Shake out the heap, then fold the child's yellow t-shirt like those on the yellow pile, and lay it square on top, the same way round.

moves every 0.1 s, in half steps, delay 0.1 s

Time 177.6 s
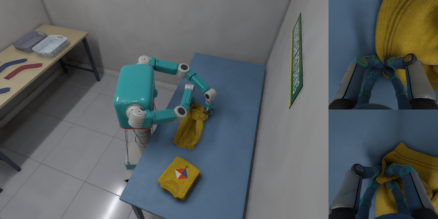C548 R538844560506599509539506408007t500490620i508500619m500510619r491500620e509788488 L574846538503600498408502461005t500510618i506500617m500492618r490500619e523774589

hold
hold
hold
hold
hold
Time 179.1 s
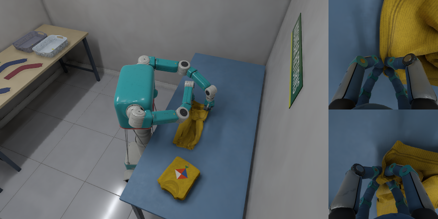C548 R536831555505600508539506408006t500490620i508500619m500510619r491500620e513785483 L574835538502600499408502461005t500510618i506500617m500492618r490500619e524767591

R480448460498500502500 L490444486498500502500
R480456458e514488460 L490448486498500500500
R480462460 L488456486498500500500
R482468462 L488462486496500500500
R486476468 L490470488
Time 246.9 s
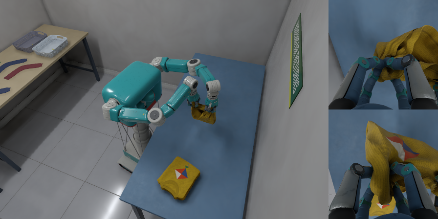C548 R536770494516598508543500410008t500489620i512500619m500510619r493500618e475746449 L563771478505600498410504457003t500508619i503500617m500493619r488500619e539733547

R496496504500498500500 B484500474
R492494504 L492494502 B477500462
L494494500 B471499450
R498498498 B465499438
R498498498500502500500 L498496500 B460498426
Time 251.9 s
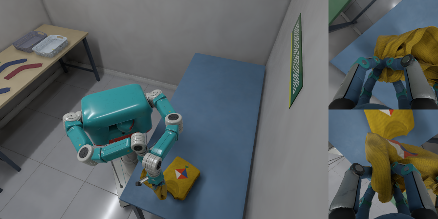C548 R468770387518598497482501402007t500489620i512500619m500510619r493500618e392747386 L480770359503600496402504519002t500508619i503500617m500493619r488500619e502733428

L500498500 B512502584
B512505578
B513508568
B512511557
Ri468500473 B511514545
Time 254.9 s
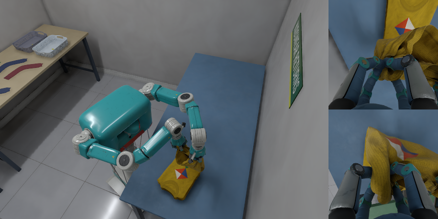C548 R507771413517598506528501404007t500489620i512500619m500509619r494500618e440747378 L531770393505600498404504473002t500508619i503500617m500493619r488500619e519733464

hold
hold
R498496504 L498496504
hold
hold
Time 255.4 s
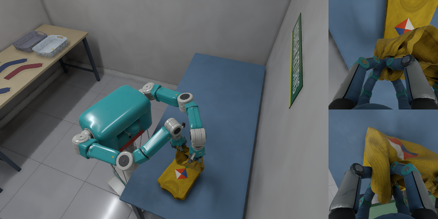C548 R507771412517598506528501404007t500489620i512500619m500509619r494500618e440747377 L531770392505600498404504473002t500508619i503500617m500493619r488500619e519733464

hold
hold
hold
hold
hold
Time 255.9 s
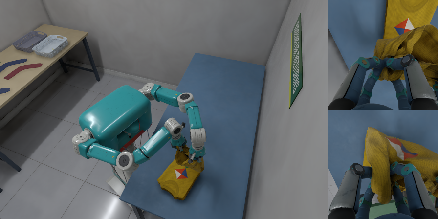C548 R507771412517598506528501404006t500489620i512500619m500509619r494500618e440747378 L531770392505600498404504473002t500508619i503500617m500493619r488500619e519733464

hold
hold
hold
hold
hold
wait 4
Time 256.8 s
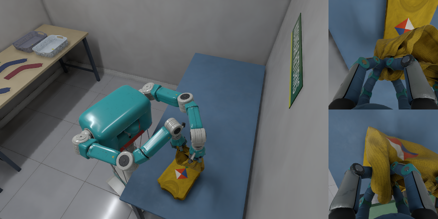C548 R507771412517598506528501404006t500489620i512500619m500509619r494500618e440747378 L531770392505600498404504473002t500508619i503500617m500493619r488500619e519733464

hold
hold
hold
hold
hold
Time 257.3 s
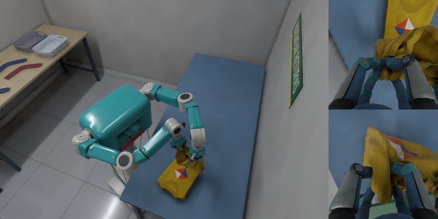C548 R507771412517598506528501404006t500489620i512500619m500509619r494500618e440747378 L531770392505600498404504473002t500508619i503500617m500493619r488500619e519733464

hold
hold
hold
hold
hold
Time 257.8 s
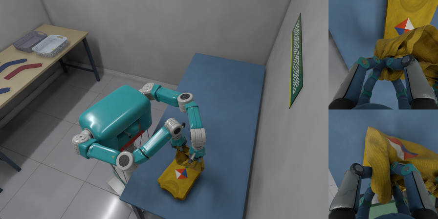C548 R507771412517598506528501404006t500489620i512500619m500509619r494500618e440747378 L531770392505600498404504473002t500508619i503500617m500493619r488500619e519733464

hold
R496502504 L498502504
R494508504500498500500e496498492 L496508508500498500500
R492514506500496500500e494496488 L494514510500496500500
R490516508500496500500e496504490 L492518510500496500500
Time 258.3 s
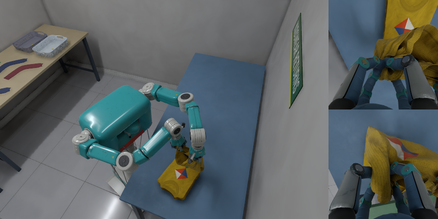C548 R507772413517598506529501404006t500489620i512500619m500509619r494500618e440747377 L531772393505600498404504472002t500508619i503500617m500493619r488500619e520733465

R488524508498496500500e494514488 L492522512500496500500
R488528506498494500500 L492528514500494500500
R490534506500492502500 L492534512500494500500
R490538506500492502500 L494538508498494500500
R492546504498496500500 L494544504498496502500
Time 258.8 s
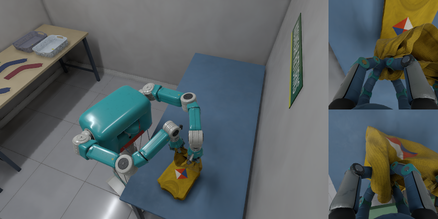C548 R504779414516598506534500406006t500489620i512500619m500509619r494500618e439750374 L529779396505600498405504468002t500508619i503500617m500493619r488500619e524737469

R494548500 L496550502
R494552498498500500500 L496552498498498500500
R492550496 L494550496498500500500
R490544494498500502500 L490544494496500502500
R490536490496500502500 L488536492496500502500
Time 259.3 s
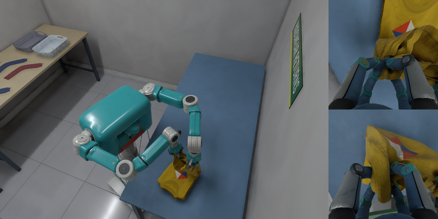C548 R503794414516599505535499406006t500489620i512500619m500509619r494500618e437759371 L528793396504600497406503466002t500508619i503500617m500493619r488500619e527745470

R486530488 L486530488496500502500
R484524486498500500500 L484524484496500502500
R484518484498500502500 L484518484496500502500
R486512486 L486512486496500502500
R488510490 L488508488496500500500
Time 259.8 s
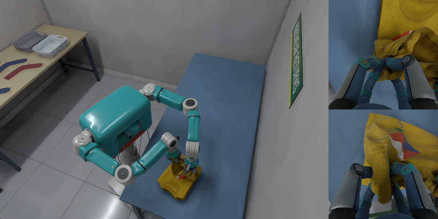C548 R499802410514599502535497406006t500489620i512500619m500509619r494500618e435764368 L525802392502600493406500466002t500508619i503500617m500493619r488500619e526750468

R490508490498500500500 L490506490
L494502496498500500500
L498498500
hold
hold
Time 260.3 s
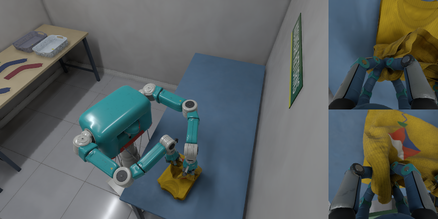C548 R498804407514599501534496406006t500489620i512500619m500509619r494500618e433765366 L523804390502600491406499466002t500508619i503500617m500493619r488500619e526751467

hold
hold
hold
hold
hold
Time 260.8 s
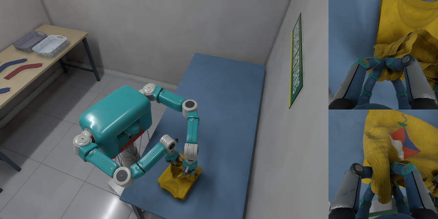C548 R498804408514599501534496406006t500489620i512500619m500509619r494500618e433765366 L523804389502600491406499466002t500508619i503500617m500493619r488500619e526751467

hold
hold
hold
R494502496 L496500496
R492506492 L492504492498500500500
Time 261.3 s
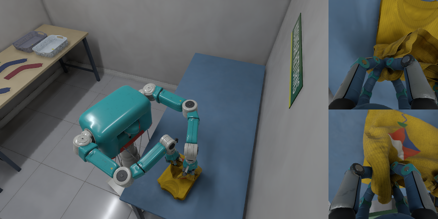C548 R498804408514599501534496406006t500489620i512500619m500509619r494500618e433765366 L523804389502600491406499466002t500508619i503500617m500493619r488500619e526751467

R488510488498500500500 L488510486496500502500
R486512484498500502500 L486514482
R482518480496500502500 L482518480496500502500
R480522476 L478522476494500504500
R478526474496500502500 L478528474492500504500
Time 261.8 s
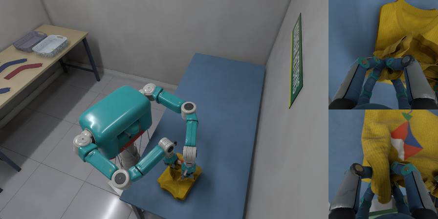C548 R495808404513599499534495406006t500489620i512500619m500509619r494500618e431768363 L520808385500599489406497466002t500508619i503500617m500493619r488500619e523753464

R478530474 L478530472492500502500
R480532478496500502500 L478530474494500502500
R480530480 L478530478494500502500
R484524484498500502500e484508488 L484524482
R488520488498500502500 L486520486496500502500
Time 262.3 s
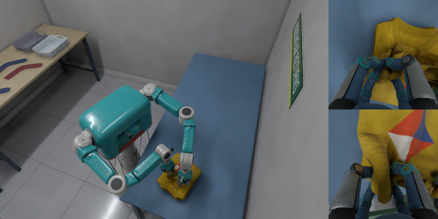C548 R490816397512599497534493406006t500489620i512500619m500509619r494500618e425773358 L514816378498599483406492467002t500508619i503500617m500493619r488500619e520759460

R490514492498500500500 L490514490
R492512494498500500500 L494512496
R496504496 L496504496498500500500
hold
hold
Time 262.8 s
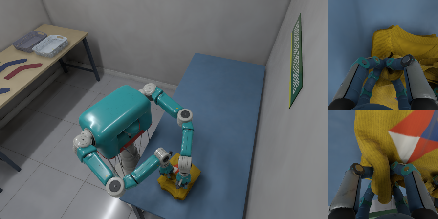C548 R487821394511599495534492406006t500489620i512500619m500509619r494500618e423774356 L512821375497598481406490467002t500508619i503500617m500493619r488500619e518762458

hold
hold
R498500500 L498502500500498500500
R496506500500500502500 L498506500
R494512498500500504500 L496512498
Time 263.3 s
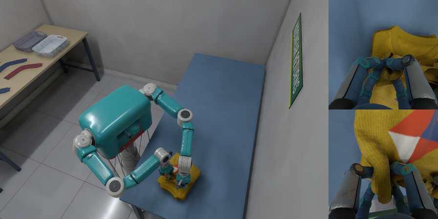C548 R487821394511599495534491406006t500489620i512500619m500509619r494500618e423774356 L512821375497598481406490467002t500508619i503500617m500493619r488500619e517762457

R494514496502500504500 L494516498502500500500
R496512496 L494516498
R496508498500500502500 L498510498
R496502500500500502500 L498504500500500498500
hold
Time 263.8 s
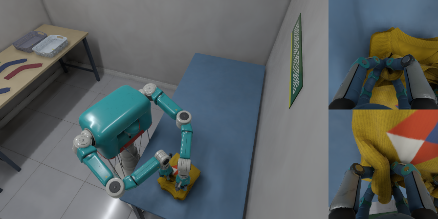C548 R486825393508600496534493406006t500489620i512500619m500509619r494500618e422776356 L511825374497598482406491466002t500508619i503500617m500493619r488500619e516764456

hold
hold
Rt500520486i470500477m500472477r525500479 L500496498t500481485i474500476r534500473
R494498500t500518488i472500480m500475480r523500482 L500496496t500487491i482500485m500522483r527500482
R492498500t500513492i479500487m500481487r516500489 L498496496t500499500i499500499m500505497r510500497
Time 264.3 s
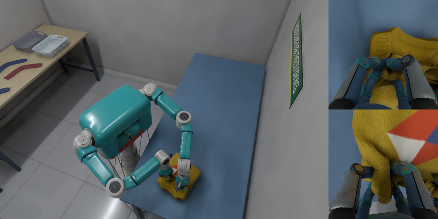C548 R486825393508600496534494406006t500489620i512500619m500509619r494500618e422776356 L511826374497598482406491466002t500508619i503500617m500493619r488500619e515764456

R492498500t500501499i495500498m500497498r500500499 L498496496t500511504i515500505m500489503r494500503
R494496502t500492503i507500503m500509503r488500505 L500496496t500513504i519500506m500486504r491500503
R492496502t500490503i510500503m500512503r485500505 L500496496t500512503m500487503r492500502
R492496500t500489502i511500503m500514503r484500504 L498496494i510500502m500490502r491500502
R494498500t500493501i509500502m500509502r491500502 Li505500501r495500501
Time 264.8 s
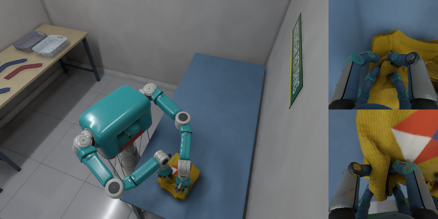C548 R485825393508600496534494406021t500482623i518500622m500516622r485500622e421776355 L512826373497598482406491466026t500520623i518500623m500481623r481500623e514764454

R494498500t500496500i509500501r495500500 L498496496t500503500i504500500r496500500
R494498500t500497500i509500501m500504500r496500500 L500496496t500503500i504500500m500497500r497500500
R494496500i508500500 L498496496t500504500i504500500m500497500r497500500
R492496500t500497500i507500500m500504500r496500500 L498496496i504500500m500497500r497500500
Rt500497500i506500500r496500500 L500496496t500503500i504500500m500496500r496500500
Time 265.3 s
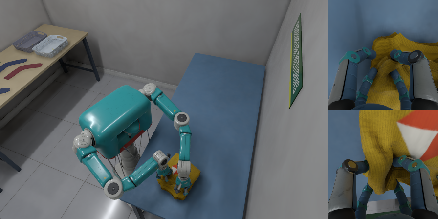C548 R483825392508600496534494406039t500474623i530500624m500526623r474500623e420776354 L511825371497598482406491466038t500526624i525500623m500474623r474500624e512764453

R494498500t500496500i505500500m500504500r496500500 L498496494t500503500
R492498500t500496500i504500499r496500500 L498496494t500504500i504500500m500496500r496500500
R492498500t500496500i504500499m500504500r496500500 L500498496
R494496502t500497500m500504500r496500500 L498498496t500504500i504500500m500496500r496500500
R494496502t500496500i501500500m500505500r495500500 L498496496i503500500
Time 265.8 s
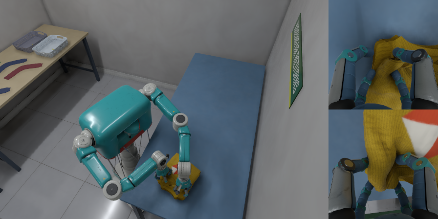C548 R482825392508600496534494406049t500468623i537500623m500531623r469500623e419777353 L511825370497598482406491466048t500531624i531500623m500470624r469500624e510764451

R492496500i499500501 L498496496t500504500i505500500m500495500r495500500
R492498500t500496500i500500501m500504500r496500500 L500496496i503500500m500497500r497500500
R494498500t500497500i501500500m500503500r497500500 L500496496t500504500i505500500m500495500r495500500
R494498500
L498498498
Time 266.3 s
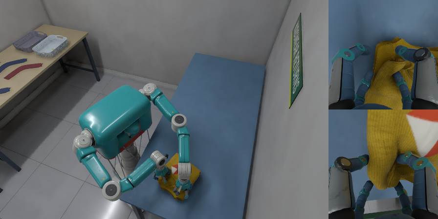C548 R480825392508600496534494406061t500463623i538500623m500537623r463500623e418777352 L511825368497598482406491466059t500536624i536500623m500464624r464500624e508764450

Li501500500
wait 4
Ri499500500
hold
hold
R498492502 L500492502
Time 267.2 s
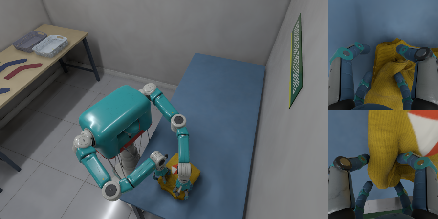C548 R480825392508600496534494406062t500462623i539500623m500538623r462500623e418777352 L511825368497598482406491466063t500538624i538500623m500462624r462500624e507764449

R498486502 L500486502
R500480500 L498480502
R500476500 L496476502
R498470502 L498470500
R498462502 L500462500
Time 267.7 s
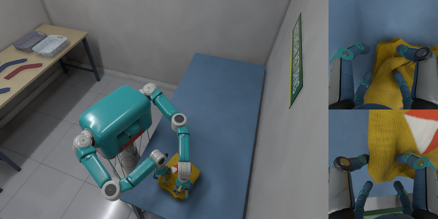C548 R480820392508600496534494406062t500462623i538500623m500538623r462500623e418774352 L511820368497598482406491466063t500538624i538500623m500462624r462500624e508761450

R498456502 L500456502
R498452502 L498450502
R494450502 L498450500
R490448504 L500450500
R488452506e500462494 L502450500
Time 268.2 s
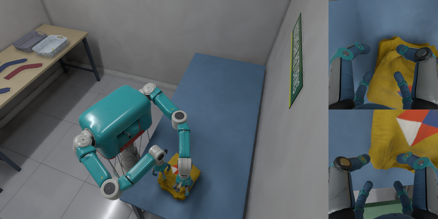C548 R479807392508600496534493406062t500462623i538500623m500538623r462500623e419768351 L512808367497598482406491466063t500538624i538500623m500462624r462500624e508755450

R488456506e498450492 L502454502
R486462506e498458494 L502462500
R486468506e498474496 L502470500
R490476504e498486498 L500474500
R492480504 L500478502
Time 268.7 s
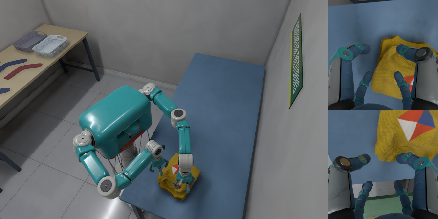C548 R476799393508600496534493406062t500462623i538500623m500538623r462500623e418760350 L512800367497598482406491466063t500538624i538500623m500462624r462500624e507751449

R494488504 L500486502
R496494502
hold
hold
hold
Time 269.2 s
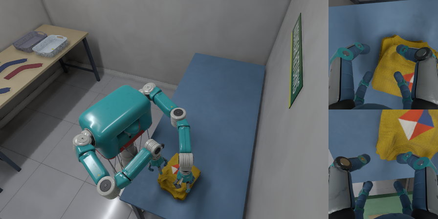C548 R475797394508600496534493406062t500462623i538500623m500538623r462500623e418758349 L513798367497598482406491466063t500538624i538500623m500462624r462500624e507749449

hold
R498496504t500495500i505500500m500505500r495500500 L498494500t500505500i504500500m500496500r496500500
R496494506t500487500i513500500m500513500r487500500 L498492500t500513500i513500500m500487500r488500500
R492492508t500479500i521500500m500521500r479500500 L498490500t500520500i520500500m500480500r480500500
R492490510t500475500i525500500m500525500r475500500 L498490500t500525499i525500499m500475499r475500499
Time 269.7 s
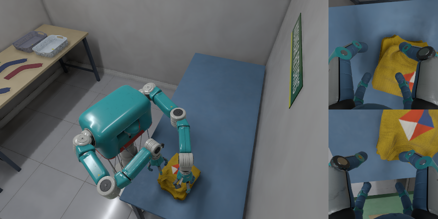C548 R475797394508600496534493406079t500453624i546500623m500546624r454500624e418758350 L513797367497598482406491466079t500547624i546500624m500454624r455500624e507749449

R490490510t500480500i523500499m500523499r477500499e500488500 L498488500t500523499i524500499m500477499r476500499
R488488512t500489500i515500499m500515499r485500499e500482500 L498486500
R488486514t500493499e498480498 L498484498t500506500
R486486516t500497499e498476500 L496482498t500501500m500498500
R484484518 L496480498
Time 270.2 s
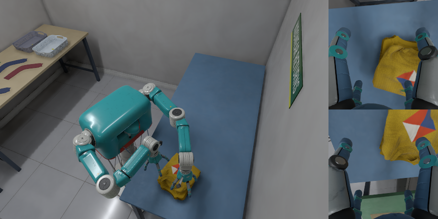C548 R472794397508600496534493406126t500428623i573500623m500573623r427500623e418755349 L512794367497598482406491466126t500573623i573500623m500428623r427500623e505748448

R482484520 L498478498
R482486520 L498482500
R484482518 L498478498
R484484520 L496480498
R484484518 L496482498
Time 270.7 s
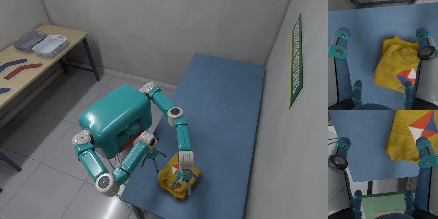C548 R468791402508600496534493406126t500427623i573500623m500573623r427500623e419751350 L512789366497598482406491466126t500573623i573500623m500427623r427500623e503744447

R486486516 L498484498
R488488514 L498486500
R490490512e498486500 L498486500
R492490508e498478502 L498488500
R494492506e498480502 L498490500
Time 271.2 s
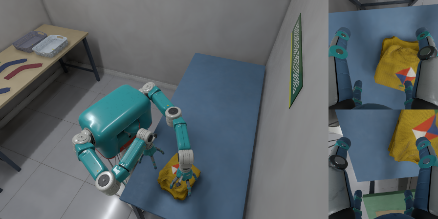C548 R465788406508600496534493406126t500427623i573500623m500573623r427500623e419748351 L512786365497598482406491466126t500573623i573500623m500427623r427500623e500743446

R494494506e498482502 L498492500
R496494504e498490500
Re498494500
hold
hold
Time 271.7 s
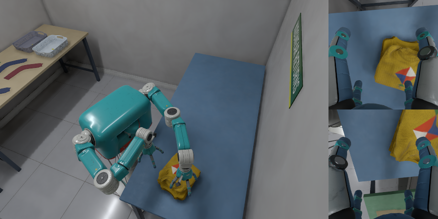C548 R464787406508600496534493406126t500427623i573500623m500573623r427500623e419744351 L512785365497598482406491466126t500573623i573500623m500427623r427500623e499743445

hold
L498496502
hold
R496498498500496500500
R494498496500492502500
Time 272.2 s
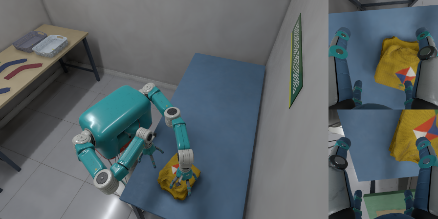C548 R464787406508600496535493406126t500427623i573500623m500573623r427500623e418744351 L512785365497598482406491466126t500573623i573500623m500427623r427500623e499743445

R494496496500490502500
R494496496498490500500
R494498496498488500500
R494498494498488500500
R492498494498488500500
